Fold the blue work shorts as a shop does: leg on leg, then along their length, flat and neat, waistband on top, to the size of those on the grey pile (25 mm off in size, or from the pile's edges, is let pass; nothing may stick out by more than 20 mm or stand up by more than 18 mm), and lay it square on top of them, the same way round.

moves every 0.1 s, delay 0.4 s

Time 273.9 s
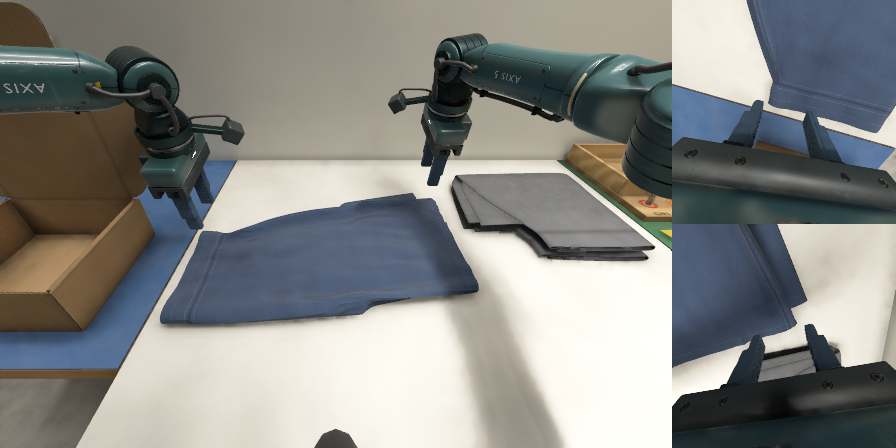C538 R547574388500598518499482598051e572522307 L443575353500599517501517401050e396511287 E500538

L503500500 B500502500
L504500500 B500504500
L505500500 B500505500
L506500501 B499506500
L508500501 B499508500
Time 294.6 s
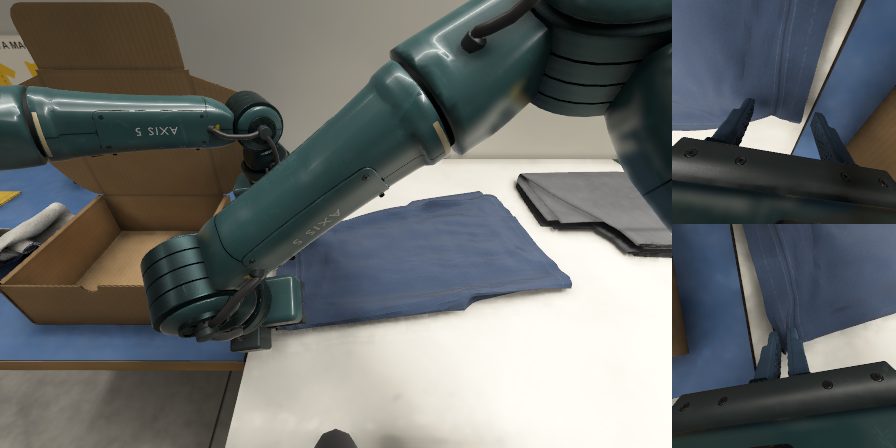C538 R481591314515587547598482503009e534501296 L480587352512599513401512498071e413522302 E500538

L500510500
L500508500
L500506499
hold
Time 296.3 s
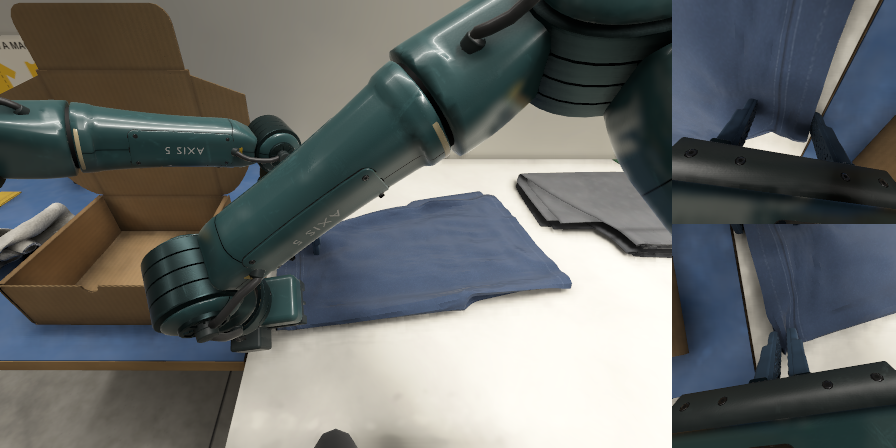C538 R481591314515587547598482503009e534501296 L482594352506599512400506499060e418524305 E500538

L503503500
L502503500499500499494
L503503500
L503503500500500499493
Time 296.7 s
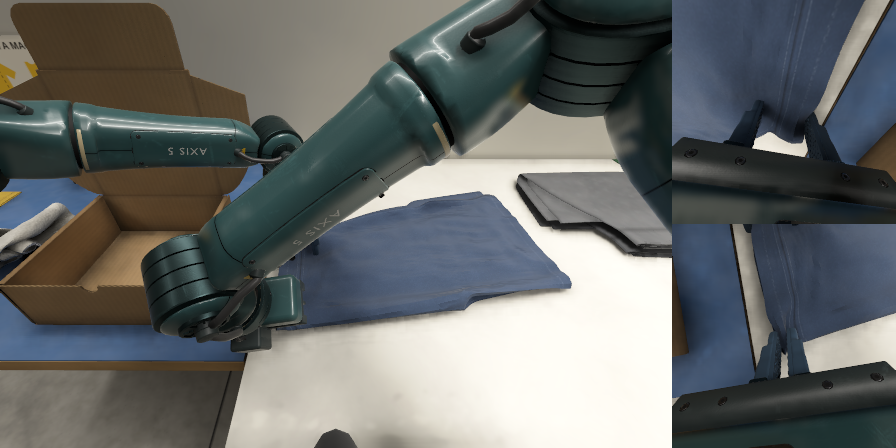C538 R481591314515587547598482503009e534501296 L483594352507599512400507499045e419524305 E500538

L504503500
L502503500500500499500
L502503500500500499495
hold
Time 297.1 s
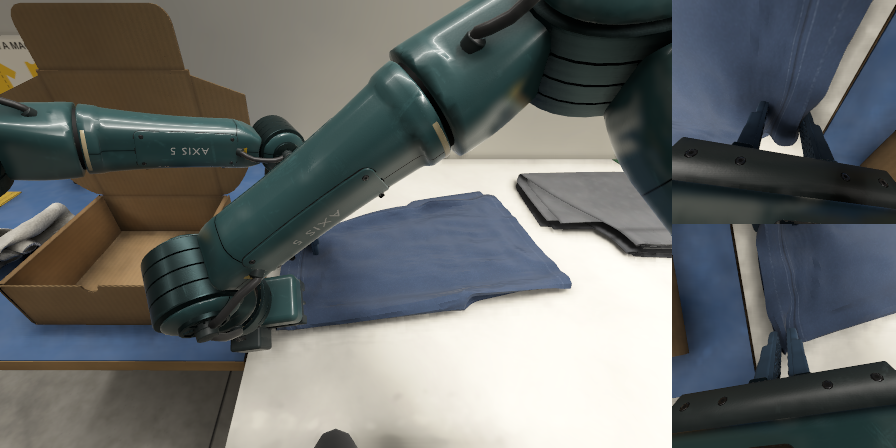C538 R481591314515587547598482503009e534501296 L485594352509599512400509499034e419525305 E500538

hold
hold
L501503500500500499496
L502503500500500498490
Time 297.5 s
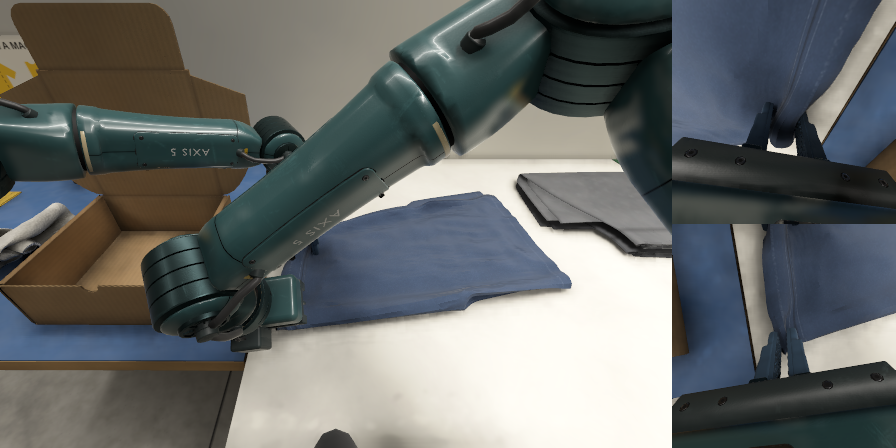C538 R481591314515587547598482503009e534501296 L486594352510599512401511499027e419525305 E500538

L502503500499500497500
L501503500499500497497
hold
hold
hold
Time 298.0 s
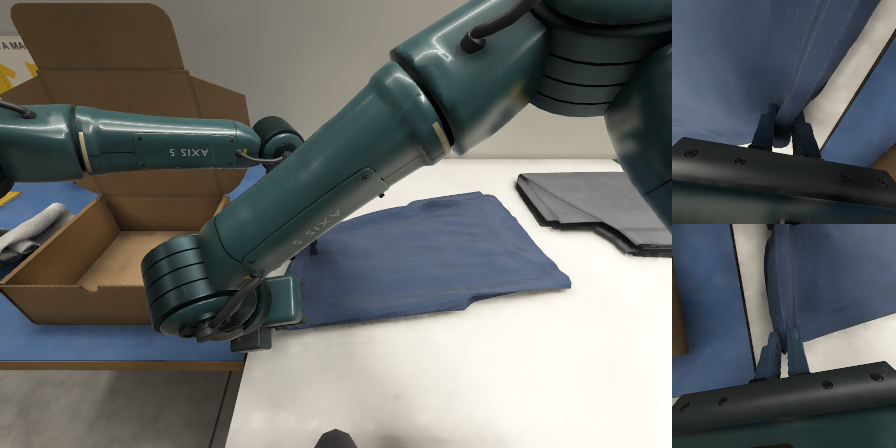C538 R481591314514587547598482503009e534501296 L487594352512598513401513499018e418525305 E500538

L500503500500500501492
L500503500500500501492
L498504500500500501494
L498504500500500500494
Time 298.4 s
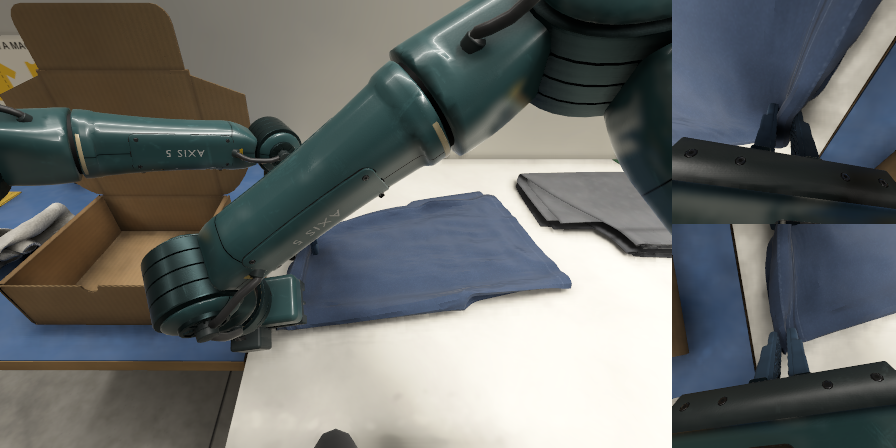C538 R481591314515587547598482503009e534501296 L487594352515598512401516499016e418526305 E500538

L499504500500500500494
hold
hold
hold
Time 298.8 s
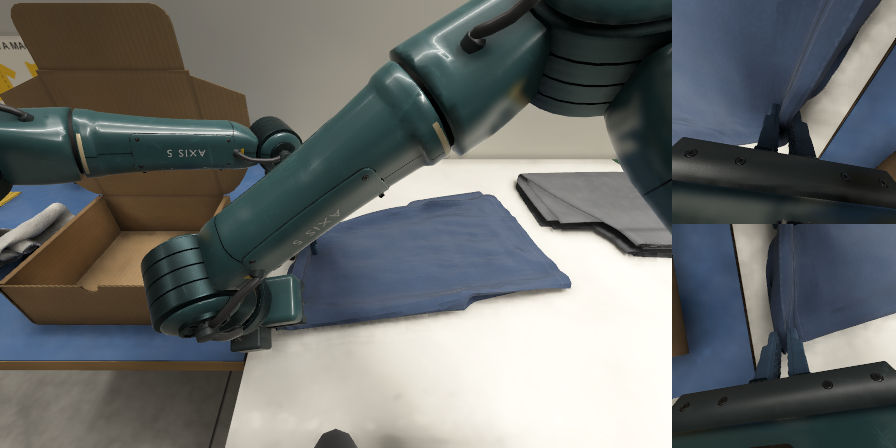C538 R481591314514587547598482503009e534501296 L487594352515598512401515499012e418526305 E500538

hold
R501497499500500501500 L497498500
R503493499500501502500 L496492500500499500500
R503489500 L498487501500499499500
R502486500 L500485501
R501485500500500499500 L501484501500500499500
R502485501 L502483500
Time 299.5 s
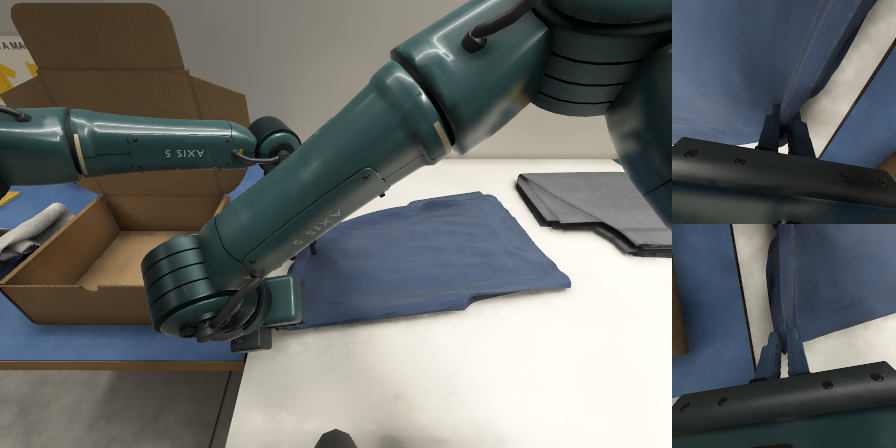C538 R481591314514587547598482503009e534501296 L487594352516598512401516499011e417526305 E500538

R502484501500500499500 L502484500
R504484500 L503485501
R504484500500500499500 L504485501500499499500
R505486500 L505486501e503491498
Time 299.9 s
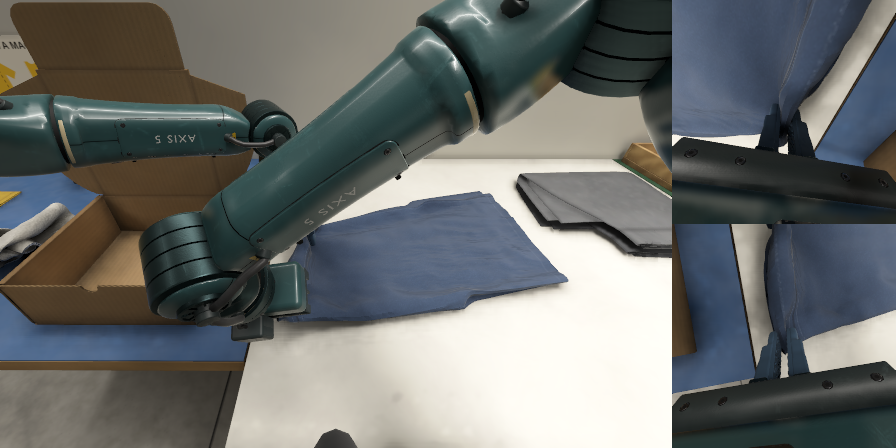C538 R482585314514587547599483502009e538498295 L487588352517598512402517498011e416524304 E500538

R504489501 L503489500
R504491501 L503492500
L502496500
hold
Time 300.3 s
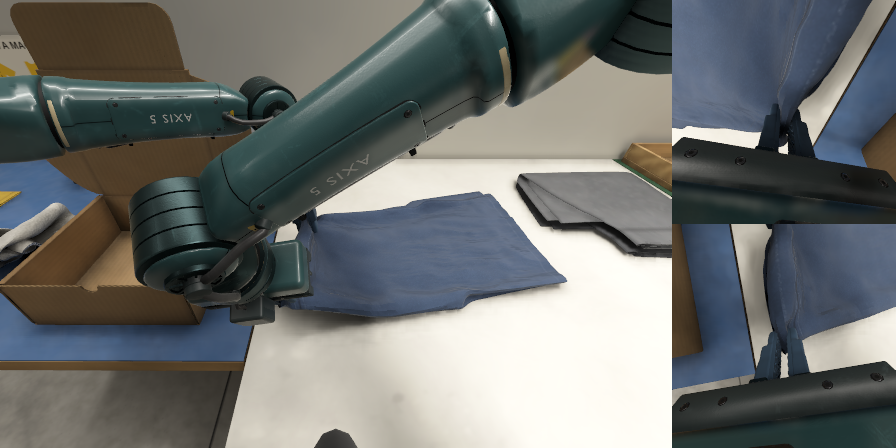C538 R483578314515587547598482502009e541495293 L488581352518598512402518498011e417521303 E500538

hold
hold
R501497500500500499500 L500497501500500499500
R502495500 L501494501
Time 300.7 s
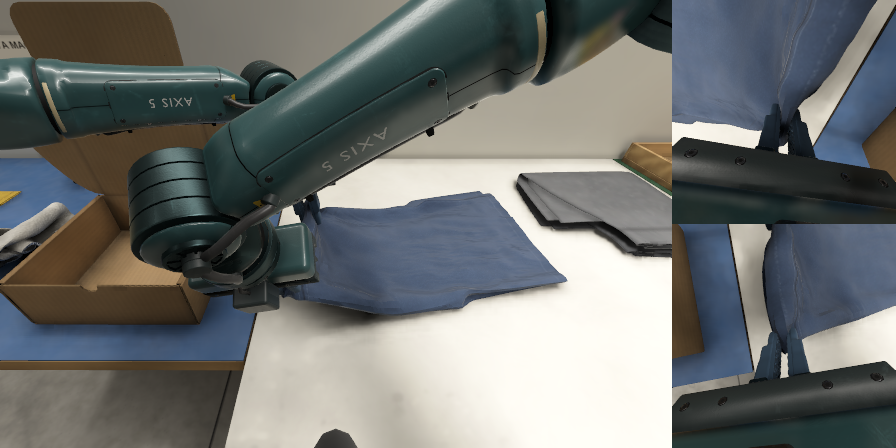C538 R485574314515587547598482502009e543493293 L489577352518598512402519497011e418519303 E500538

R503492500500500499500 L502492500
R505490501 L504490500
R506487501 L505488501
R507485501 L506486501501500499500
R508483500500499499500 L506484501
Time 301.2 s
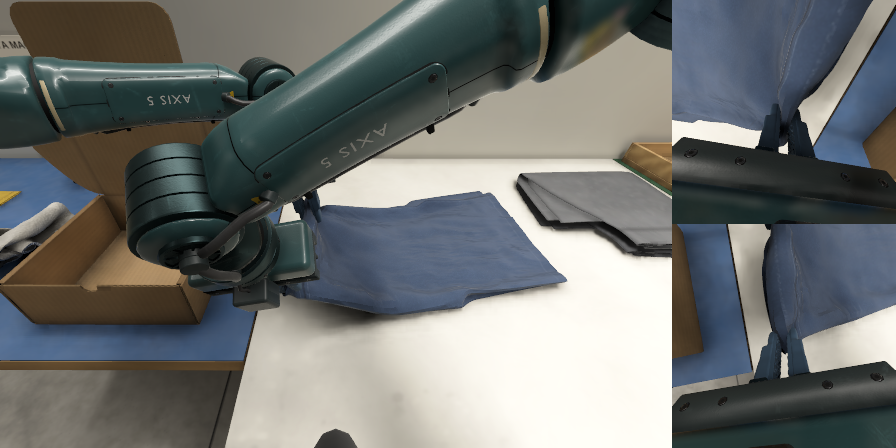C538 R485573314516587547598481502009e544493292 L490576352519597512402520497011e418518303 E500538

R508482500 L506482501500499499500
R510479501500498499500 L507480501500498499500
R511478501500498499500 L508479500500498499500
R512476501500498498500 L508477501500497499500
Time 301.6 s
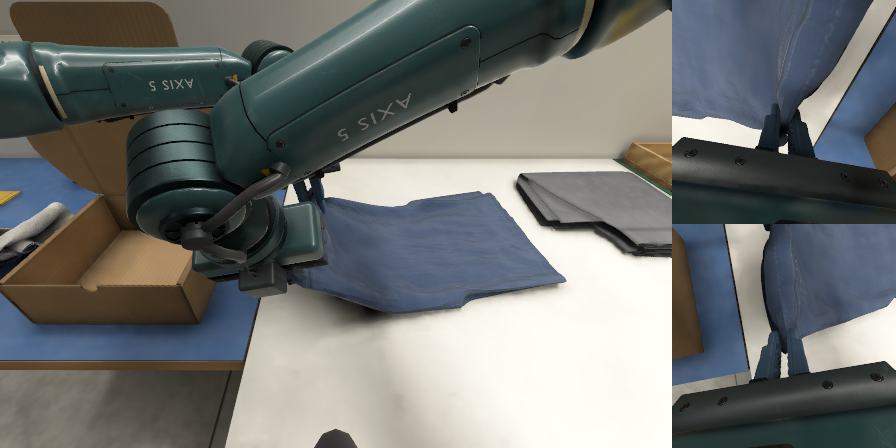C538 R488568315516587547598480502009e547490291 L492571352520597513402520498011e420517303 E500538

R513474501500497498500 L507476501500497499500
R513474501500497498500 L507475501500497498500
R514474501501497498500e517490489 L507475501500496498500
R513474501501496498500 L507476501501496498500
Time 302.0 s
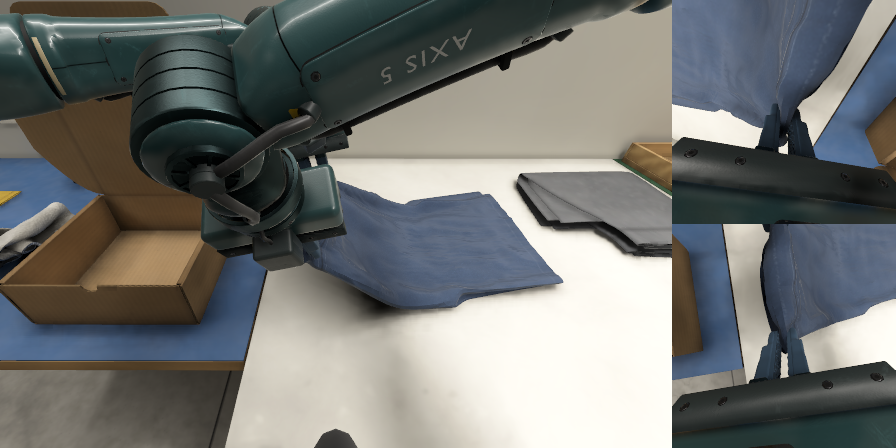C538 R492559315516586548598479505009e554487289 L495563353521597513402522496011e422513302 E500538

R514474501500496497500 L507476500501496498500
R515475502500495497500 L506476500500494497500
R515475502500494497500 L505476501500493497500e505487494
R516475501501493497500 L505476500501493497500
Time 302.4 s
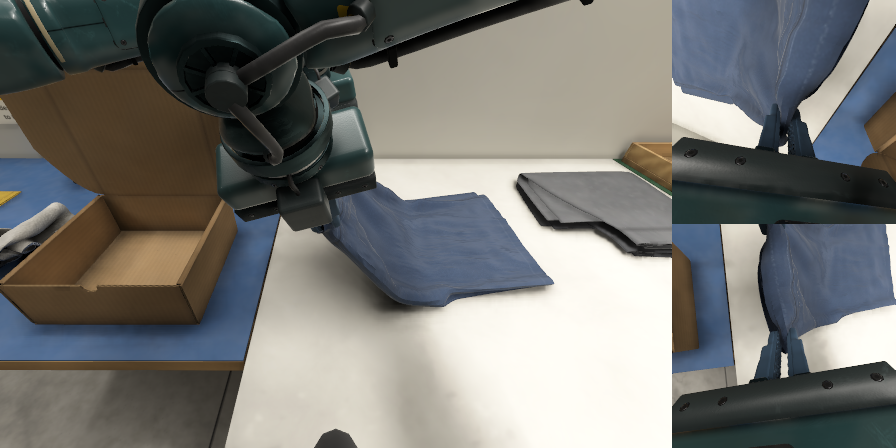C538 R498548315517586549597476510009e562483285 L498552353522596514403524490011e426509302 E500538

R517475501501492496500 L504476500501492496500
R517476502501491496500 L503476500501491496500
R516477503501491496500 L503477499501491496500
R517476503502490496500 L502477498502490496500
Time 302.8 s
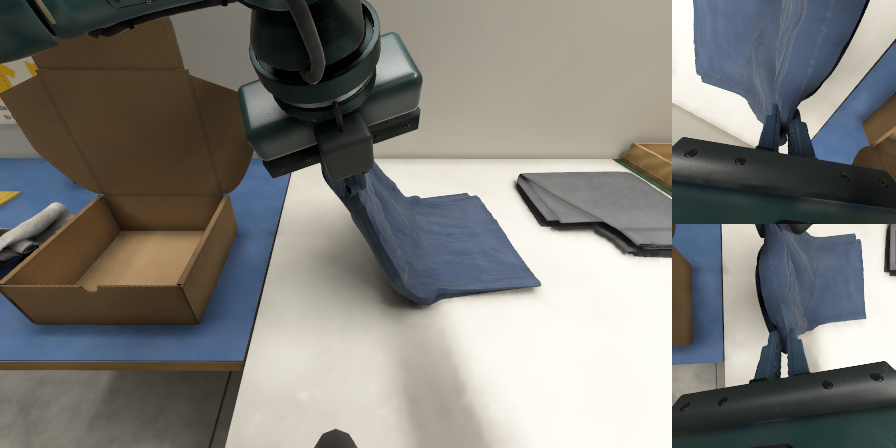C538 R504537316516585550594472517009e570481282 L501542353525595517406528483011e428505300 E500538

R516476503502490495500 L501477498502489495500
R515477503502490495500 L500477498502489495500
R513478503502490496500 L499478498502490496500
R512478503502490496500 L498478497502490496500
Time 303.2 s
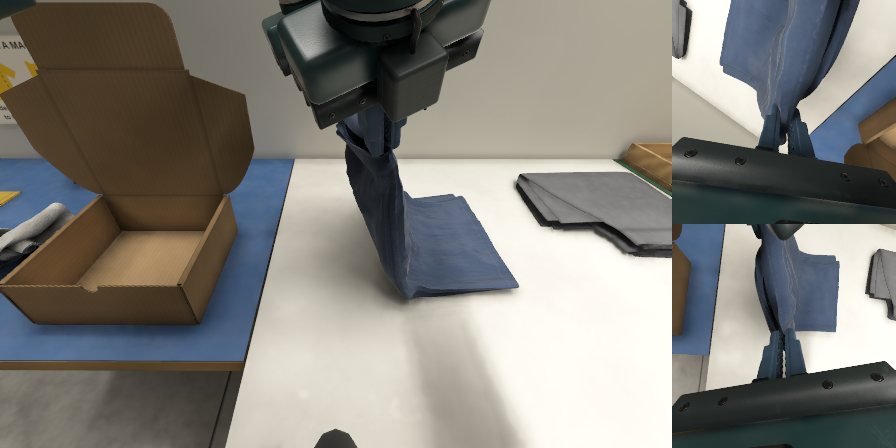C538 R511526317514583553590466529003e578481278 L502532353528594521410533471010e430501298 E500538

R511478504503489495500 L497478497503489496500
R509478504503489495500 L496478496503489496500
R509479504503489495500e511501492 L496479495503489495500
R510479504503488496500e512502492 L496479495504488495500
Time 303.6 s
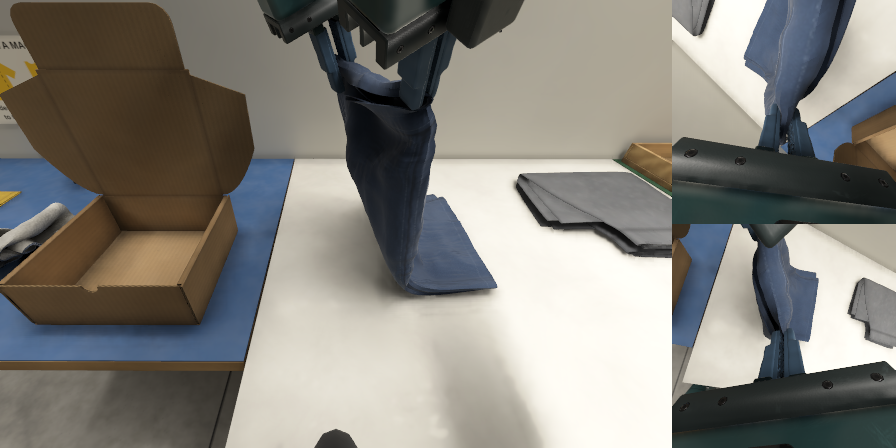C538 R518516318510581558582460542003e586482275 L502522352530591529418540459010e429496295 E500538

R509479505504488496500 L495479494504488496500
R509479505504488495500 L495479493504488496500e495485485
R509480505505487495500 L495480493504487495500
R508480505505487496500 L495480492505487495495
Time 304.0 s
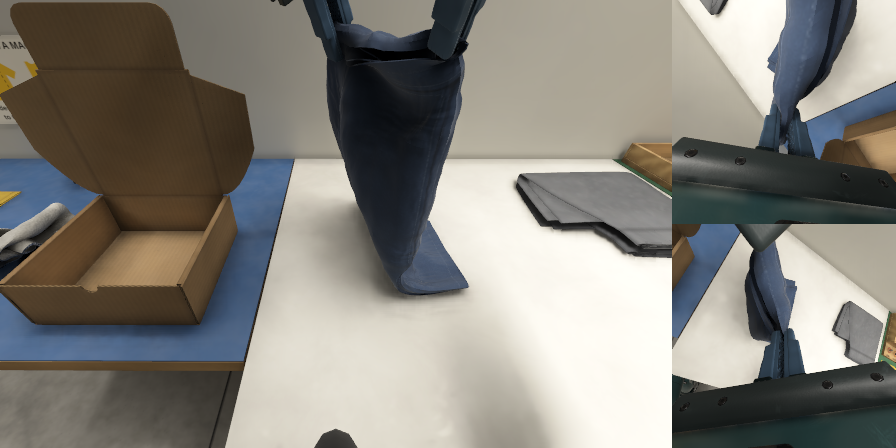C538 R522507320506578563570452553003e591483272 L501513350531587538429547448010e426492290 E500538

R508481506505487496500 L496480491505486496495
R506482507505487496500 L495481492505486497495
R506482506505486497500 L496482491505487497500
R505483506505486497500 L495482491505486497500
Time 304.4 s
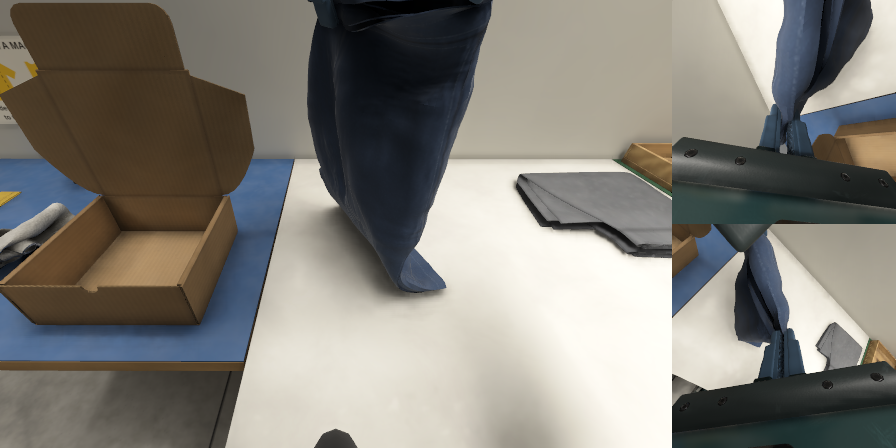C538 R526498322499574568556444561003e596485270 L499504347529583548444555439009e424486285 E500538

R504483506505486497500 L495482490505486498500
R501483507505486498500 L494482489505486498500
R500484507505486498500 L493483490506486498500
R499485506505487498500 L493485490505486498500
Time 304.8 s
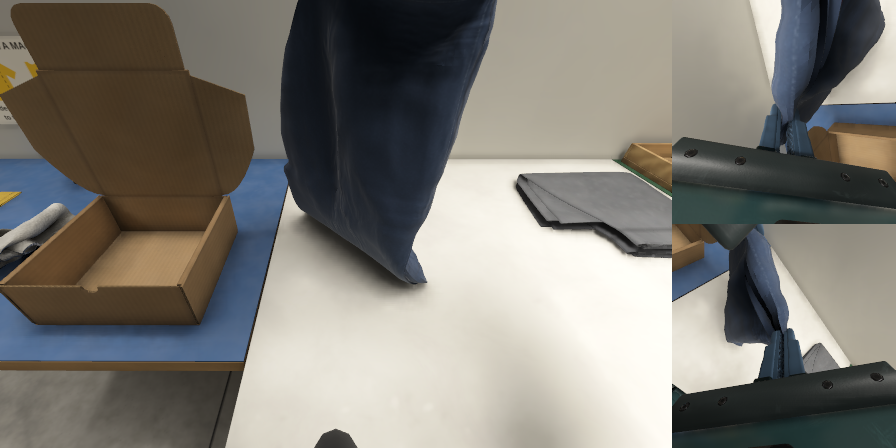C538 R529490324488569572540437567003e600488270 L497496344522577559460563433009e424481278 E500538

R498487505504488499500 L494486489504487499500
R497489505504488499500 L493487490504488500500
R496489505504489499500 L493489491504489499500
R496490504503491500500 L495491492504491499500e505497494
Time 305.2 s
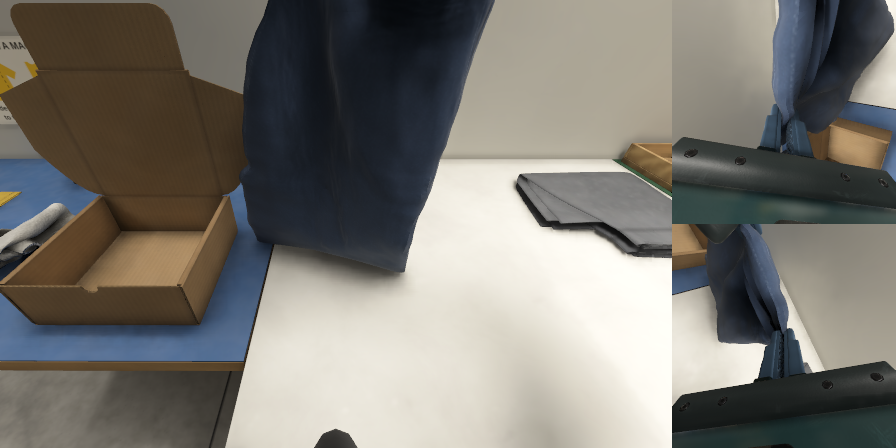C538 R530483327475564573523431569003e603491270 L495489339511572569477569432008e425476271 E500538

R496492504503492500500 L495492492503492500500e505498497
R497494504503493500500 L496493494503492500500
R497494503502494500500 L497494495502493500500
R498495502502495500500 L497495495502495500500
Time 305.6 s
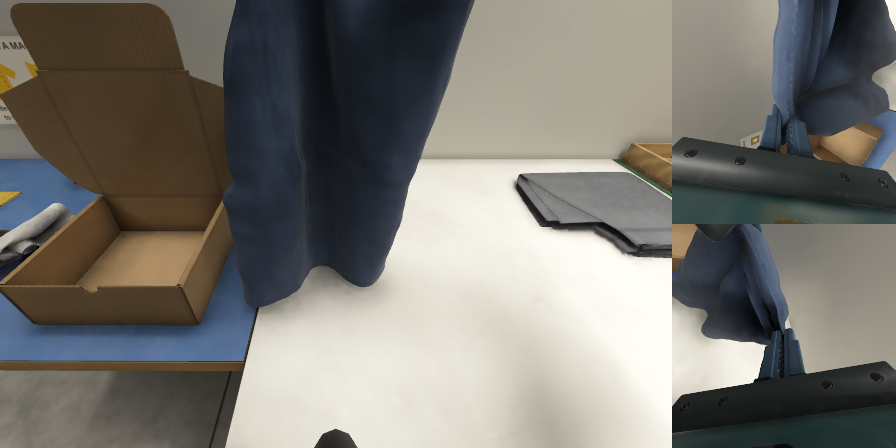C538 R529477329463560571509426567003e604493272 L492484335499568574490573433008e428472266 E500538

R498497501501496500500 L498496496502496500500
L498497498
R500499500500499500500
hold
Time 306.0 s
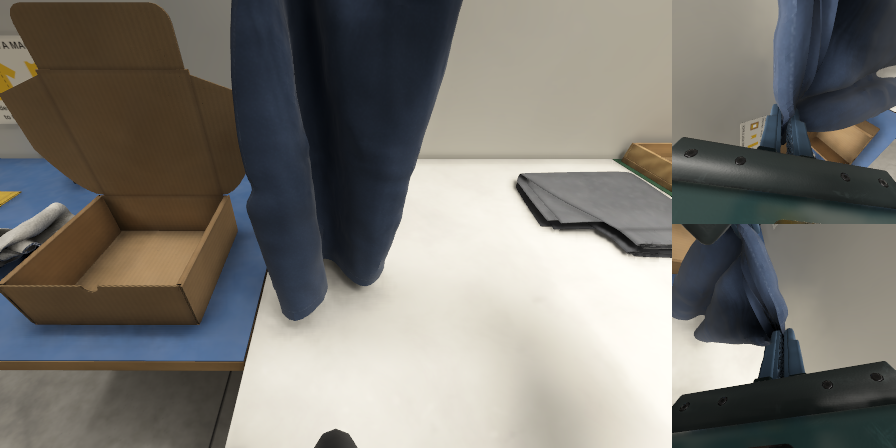C538 R527474331456558569502424565003e603494274 L490481332491565576498576435008e430471264 E500538

hold
hold
hold
L500500500
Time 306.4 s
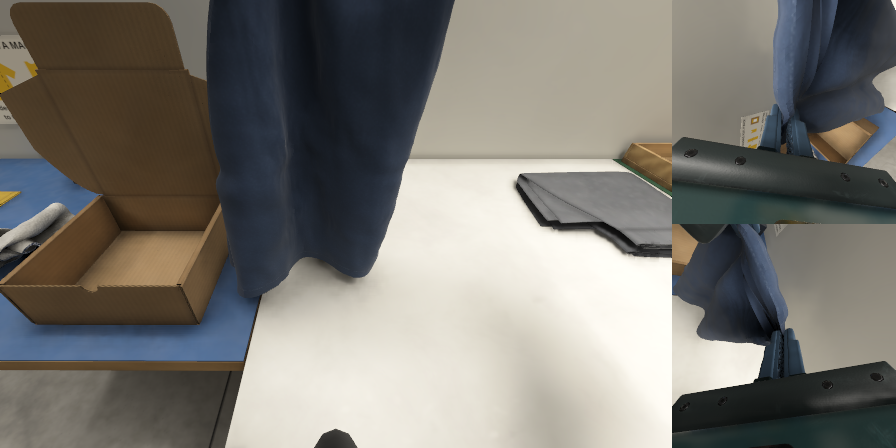C538 R527473331453557567499424564003e603494274 L489479331488564576500577436008e431470263 E500538

hold
hold
hold
hold
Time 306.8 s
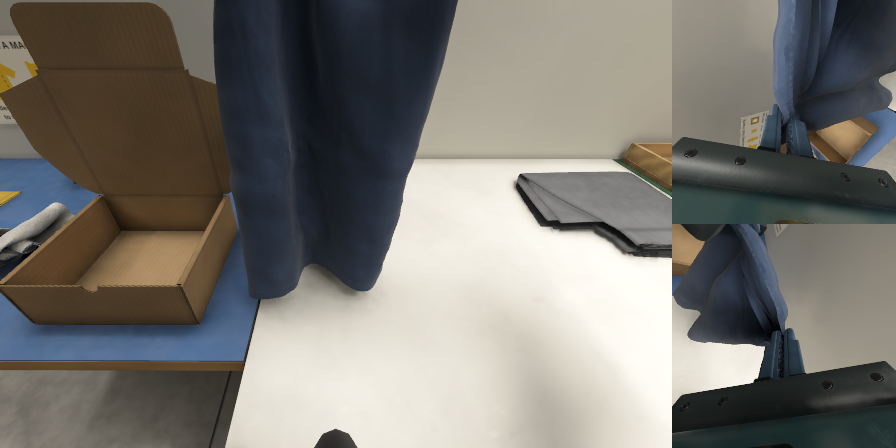C538 R527473331453557567499424564003e603494274 L489479331488564576500577436008e431470263 E500538

hold
hold
hold
hold
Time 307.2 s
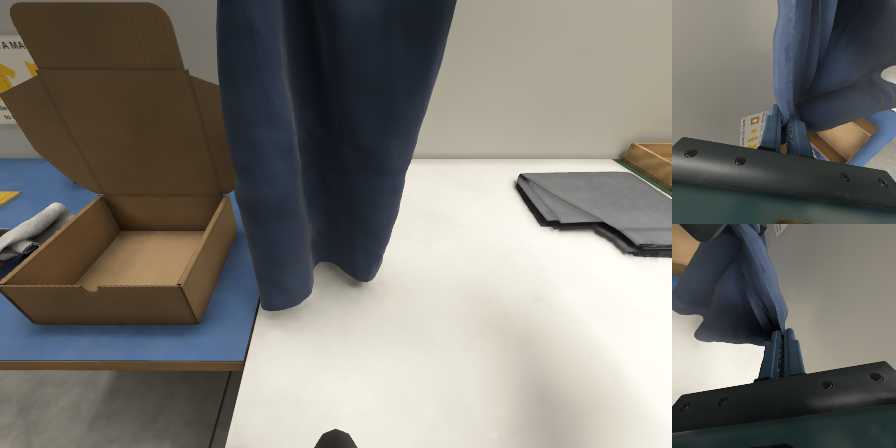C538 R527473331453557567499424564003e603494274 L489480331488564576500577436008e431470263 E500538

hold
hold
hold
hold
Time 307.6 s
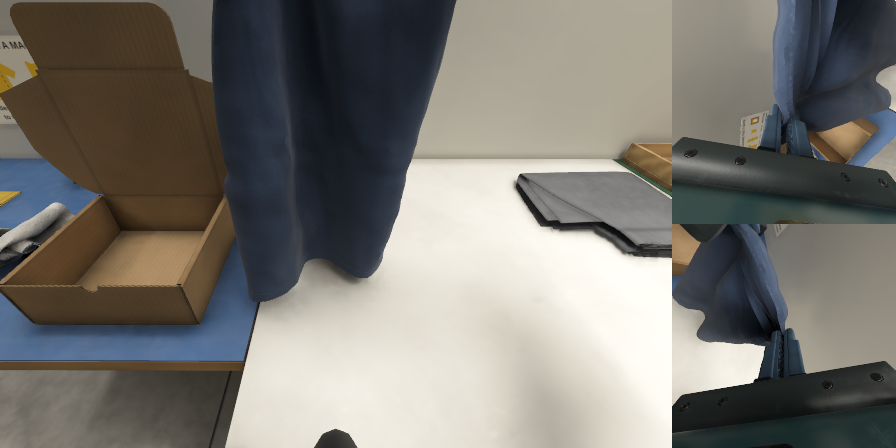C538 R527473331453557567499424564003e603494274 L489480331488564576500577436008e431470263 E500538

hold
hold
hold
hold
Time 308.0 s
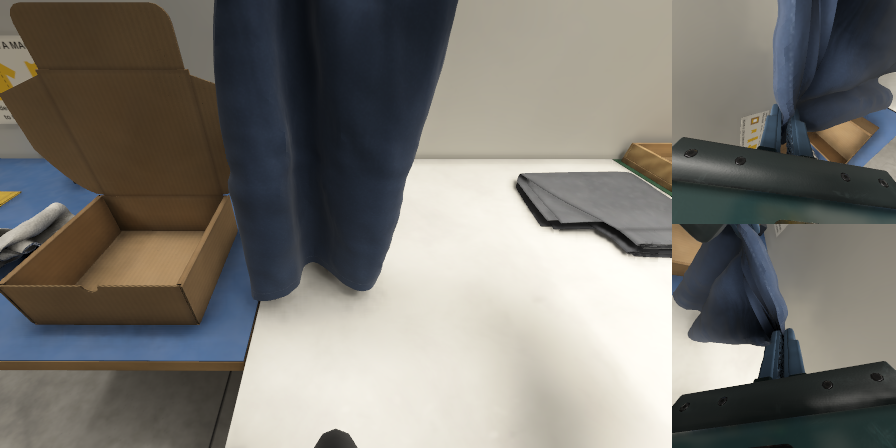C538 R527473331453557567499424564003e603494274 L489480331488564576500577436008e431470263 E500538

hold
hold
hold
hold
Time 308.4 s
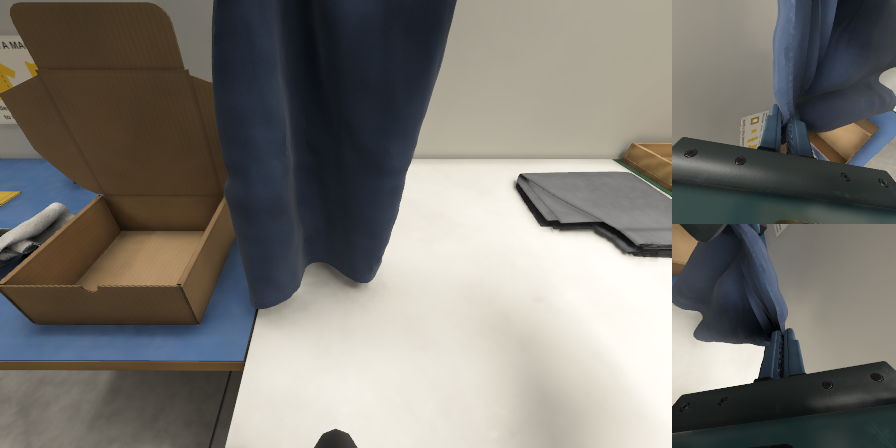C538 R527473331453557567499424564003e603494274 L489480331488564576500577436008e431470263 E500538

hold
hold
hold
hold
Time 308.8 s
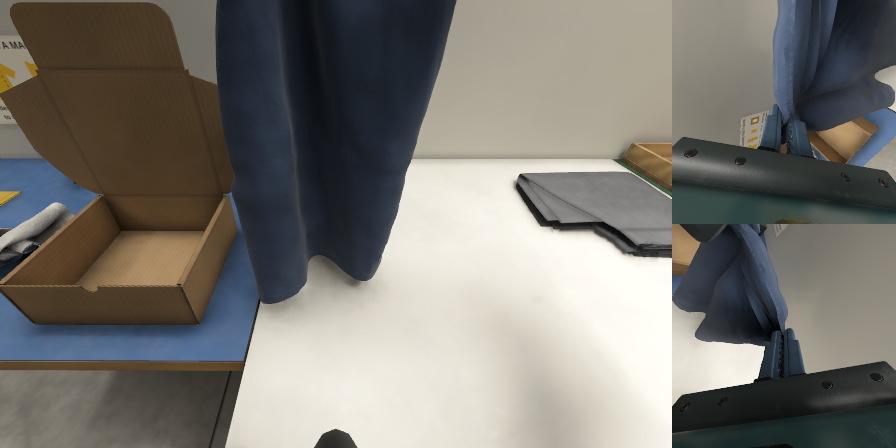C538 R527473331453557567499424564003e603494274 L489480331488564576500577436008e431470263 E500538

hold
hold
hold
hold
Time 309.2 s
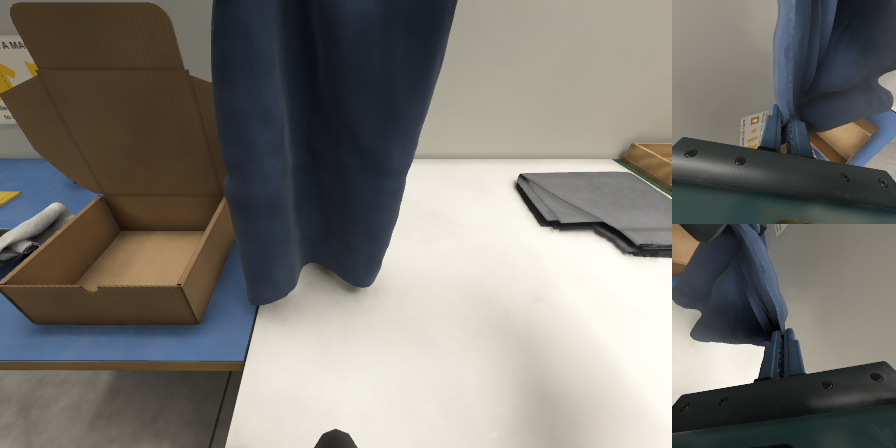C538 R527473331453557567499424564003e603494274 L489480331488564576500577436008e431470263 E500538

hold
hold
hold
B500499500
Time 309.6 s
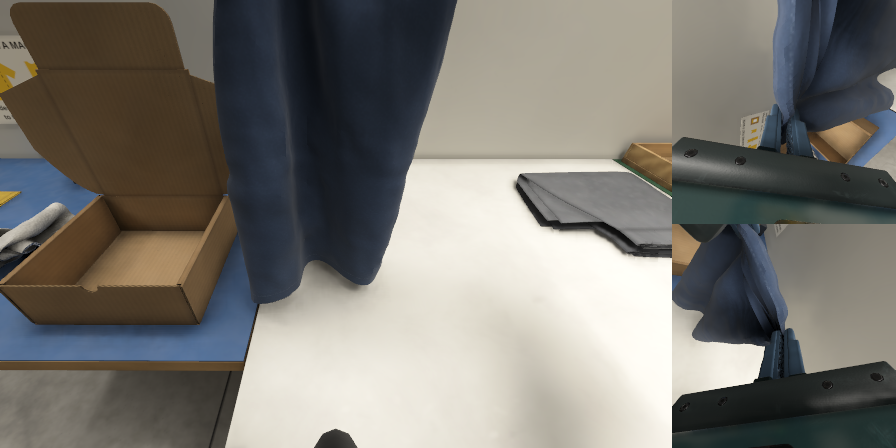C538 R527473331453557567499424564003e603494274 L489480331488564576500577436008e431470263 E500538

B500497500
B500494500
B500492500
B500490500
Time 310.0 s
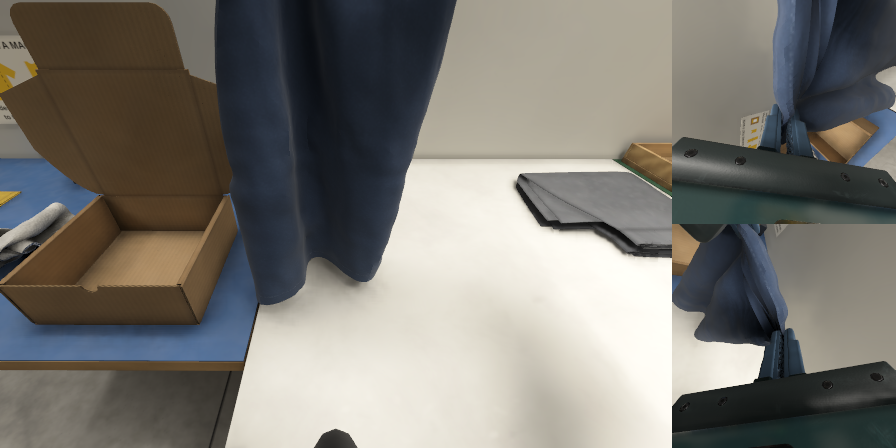C538 R527473331453557567499424564003e603494274 L489480331488564576500577436008e431470263 E500538

B500488499
B500485499
B500483500
B500481500
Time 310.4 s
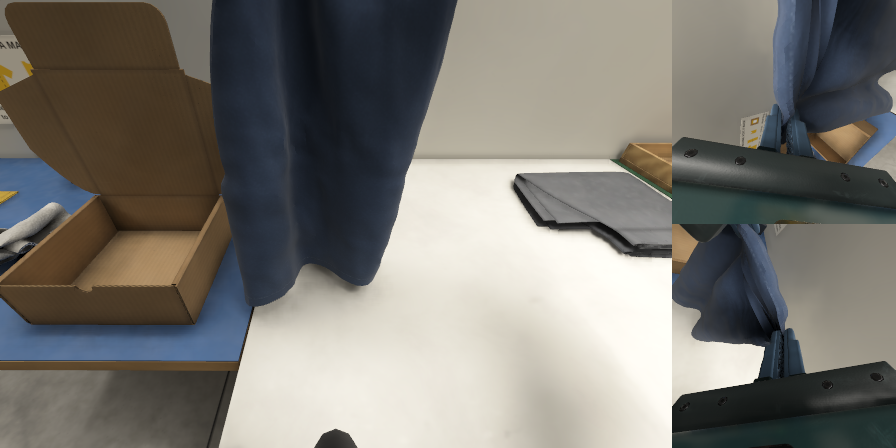C538 R527473331453557567499424564003e603494274 L489480331488564576500577436008e431470263 E500538

B500479499
B500477499
B500475500
B500473500
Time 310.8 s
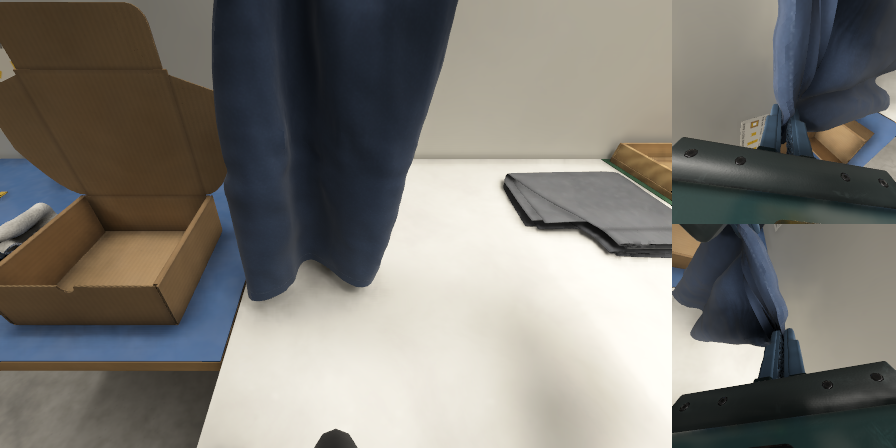C538 R527473331453557567499424564003e603494274 L489480331488564576500577436008e431470263 E500538

B500472499
B500471499
B500469499
B500467499
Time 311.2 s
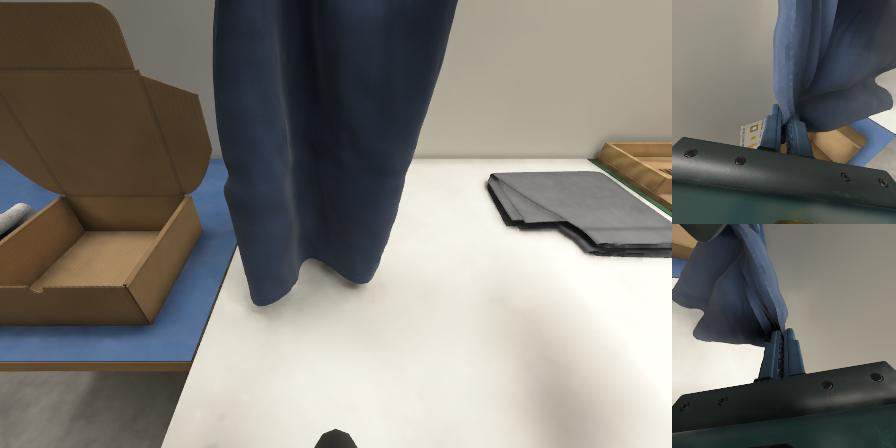C538 R527473331453557567499424564003e603494274 L489480331488564576500577436008e431470263 E500538

B500465499
B500465499
B500464499
B500463499
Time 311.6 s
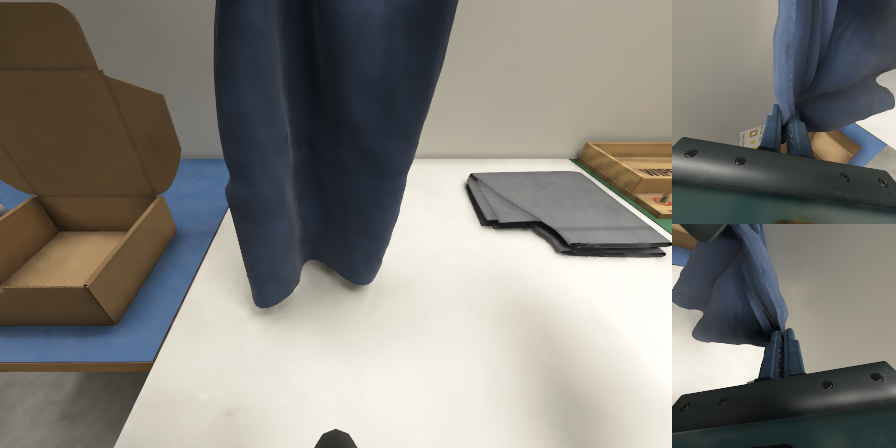C538 R527473331453557567499424564003e603494274 L489480331488564576500577436008e431470263 E500538

B500462499
B500461499
B500460499
B500460499
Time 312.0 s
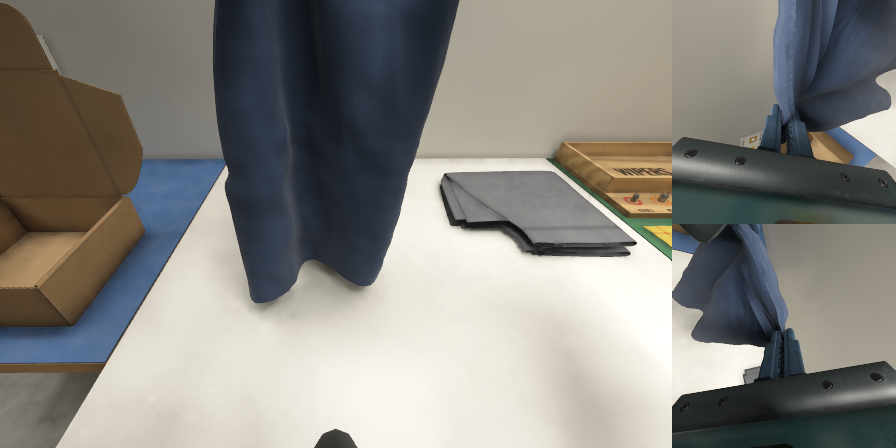C538 R527473331453557567499424564003e603494274 L489480331488564576500577436008e431470263 E500538

B500460499
B500460499
B500460499
B500460499
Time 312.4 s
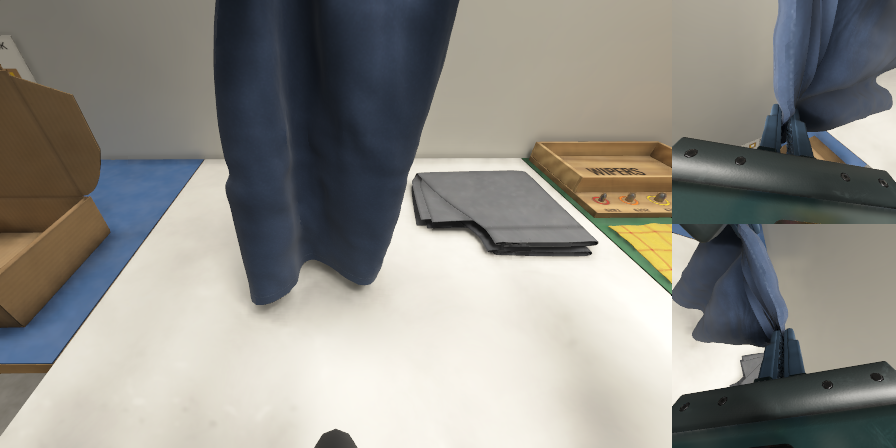C538 R527473331453557567499424564003e603494274 L489480331488564576500577436008e431470263 E500538

B500460499
B500461499
B500461499
B500461499
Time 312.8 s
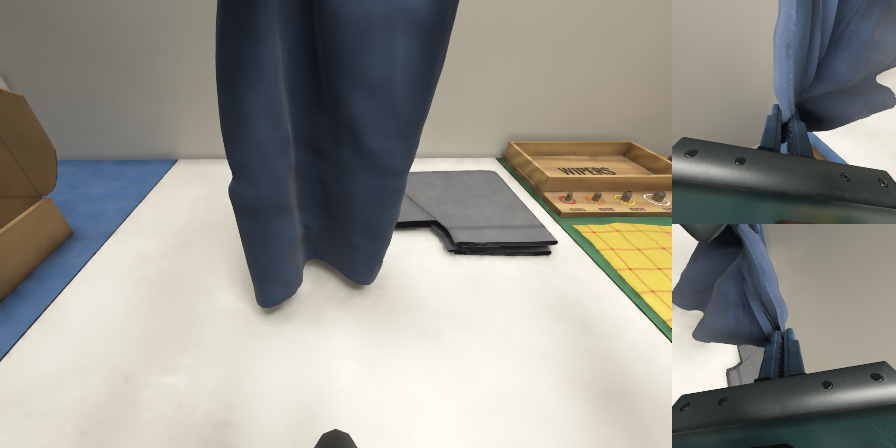C538 R527473331453557567499424564003e603494274 L489480331488564576500577436008e431470263 E500538

B500463499
B500464499
B500464499
B500466500
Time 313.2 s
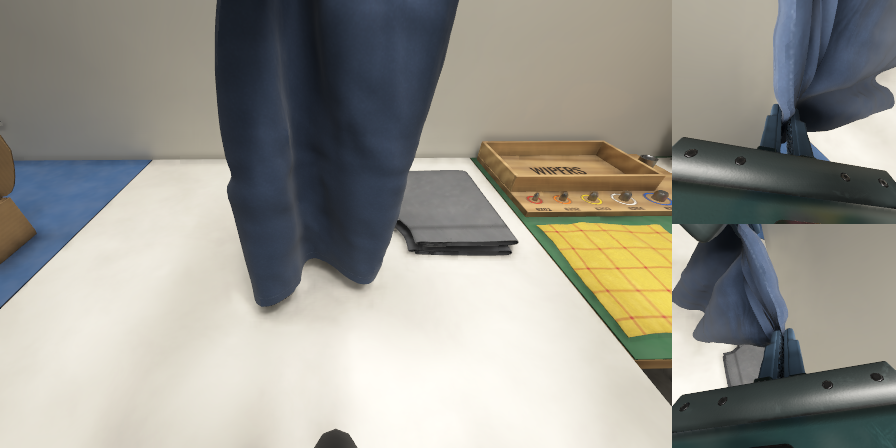C538 R527473331453557567499424564003e603494274 L489480331488564576500577436008e431470263 E500538

B500467500
B500468499
B500470499
B500471499
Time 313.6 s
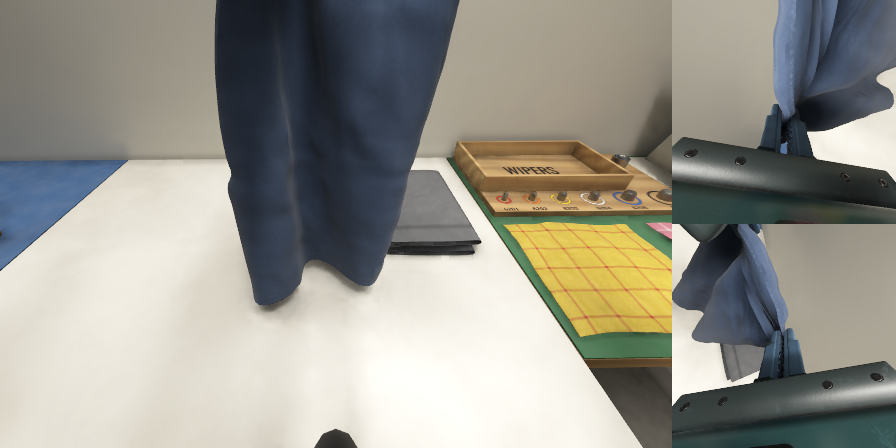C538 R527473331453557567499424564003e603494274 L489480331488564576500577436008e431470263 E500538

B500473499
B500474499
B500476500
B500478500
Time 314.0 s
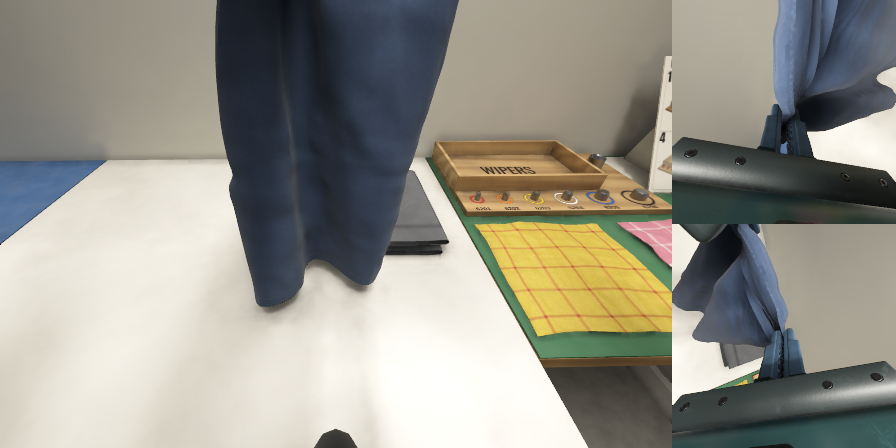C538 R527473331453557567499424564003e603494274 L489480331488564576500577436008e431470263 E500538

B500481499
B500483499
B500485500
B500487500
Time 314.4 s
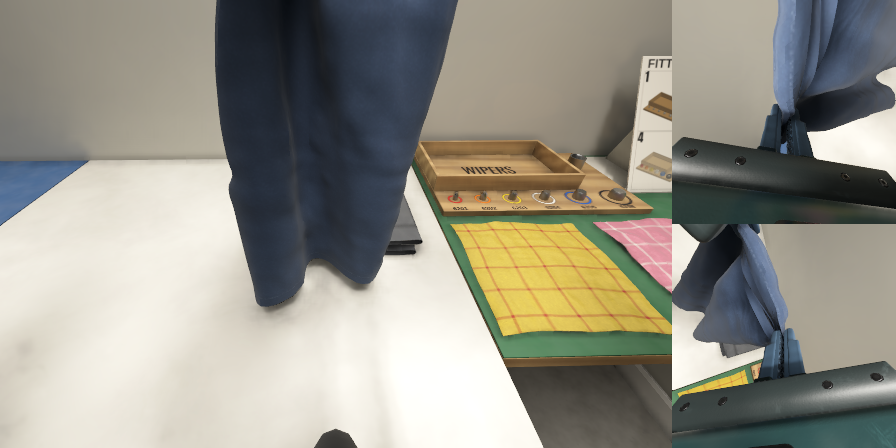C538 R527473331453557567499424564003e603494274 L489480331488564576500577436008e431470263 E500538

B500489500
B500491500
B500493500
B500496499
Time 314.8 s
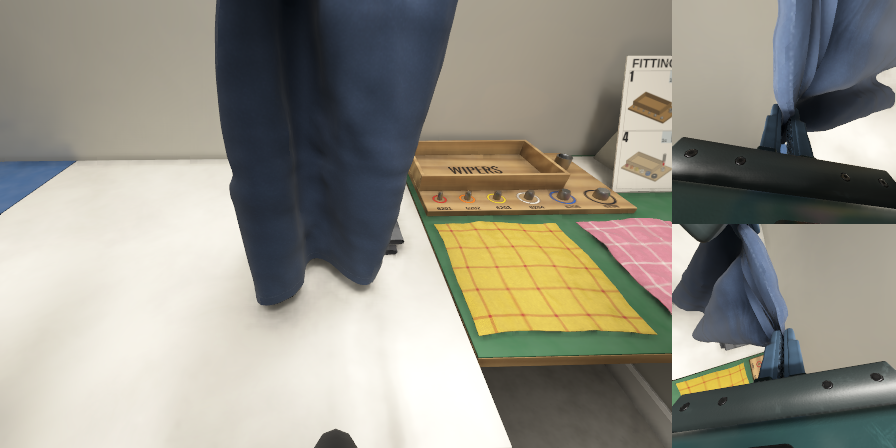C538 R527473331453557567499424564003e603494274 L489480331488564576500577436008e431470263 E500538

hold
hold
hold
hold
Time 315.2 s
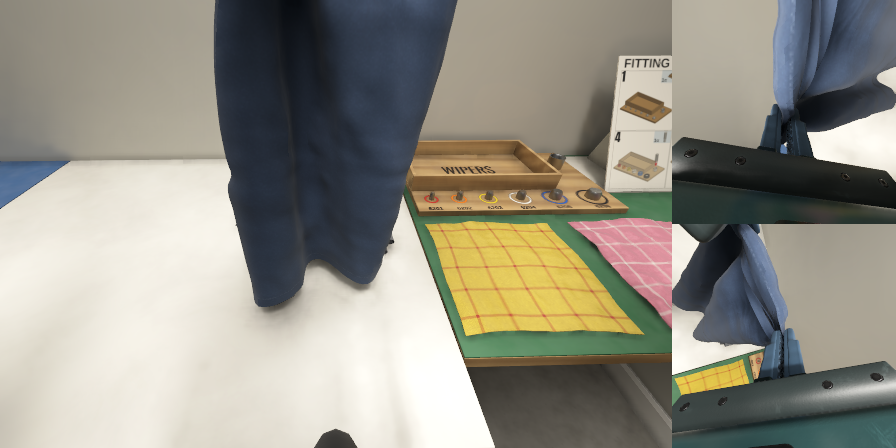C538 R527473331453557567499424564003e603494274 L489480331488564576500577436008e431470263 E500538

hold
hold
hold
hold
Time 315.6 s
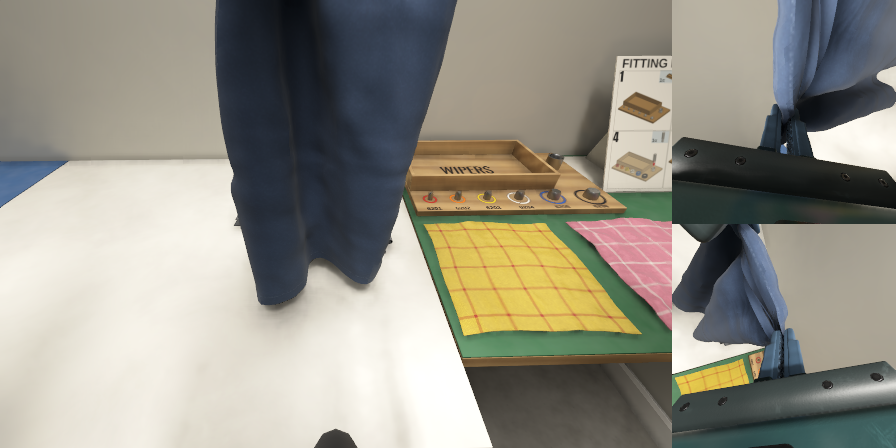C538 R527473331453557567499424564003e603494274 L489480331488564576500577436008e431470263 E500538

hold
hold
hold
hold
